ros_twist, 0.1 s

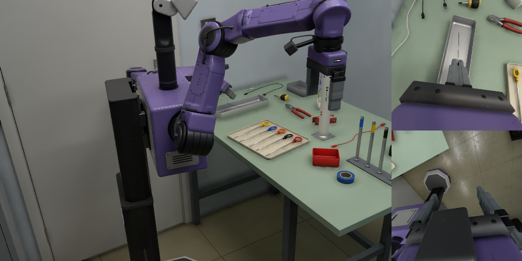R 357 -449 477, 0 0 -100, 0 -100 0, 94. L 467 558 89, 65 18 -74, 27 -96 0, 2. Base. Camera -170 -1299 882, 20 87 -45, 96 -26 -6

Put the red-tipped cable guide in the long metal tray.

right_twist: {linear: {x: 0.000, y: 0.000, z: 0.000}, angular: {x: 0.00, y: 0.00, z: 0.00}}
right_gripper: {position: 0.094}
left_twist: {linear: {x: -0.033, y: -0.010, z: -0.094}, angular: {x: 0.00, y: 0.00, z: 0.00}}
left_gripper: {position: 0.000}
cmd_vel: {linear: {x: 0.000, y: 0.000}, angular: {z: 0.00}}
